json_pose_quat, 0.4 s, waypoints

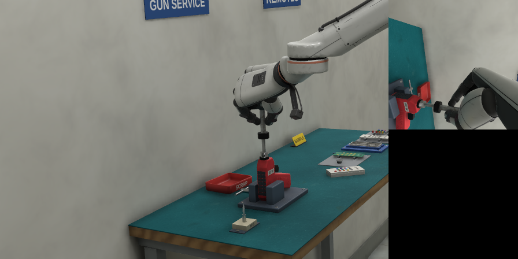R 579 6 1011, 31 -70 -64, 94 34 7, 0, tips 21 51 176, 23 81 178, 9 63 90, -14 60 80, -31 59 73. Base. Camera -253 1314 1305, 62 -76 -20, -78 -62 -7
{"arm": {"position": [0.579, 0.006, 1.011], "rotation": [0.365, 0.532, 0.733, -0.215], "gripper": 0.000, "thumb": [0.021, 0.051, 0.176], "index": [0.023, 0.081, 0.178], "middle": [0.009, 0.063, 0.090], "ring": [-0.014, 0.060, 0.080], "little": [-0.031, 0.059, 0.073]}, "base": [0.000, 0.000, 0.000]}

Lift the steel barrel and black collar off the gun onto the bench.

{"arm": {"position": [0.579, 0.005, 1.060], "rotation": [0.365, 0.532, 0.733, -0.216], "gripper": 0.001, "thumb": [0.022, 0.061, 0.173], "index": [0.025, 0.070, 0.175], "middle": [0.009, 0.064, 0.089], "ring": [-0.015, 0.060, 0.080], "little": [-0.031, 0.060, 0.072]}}
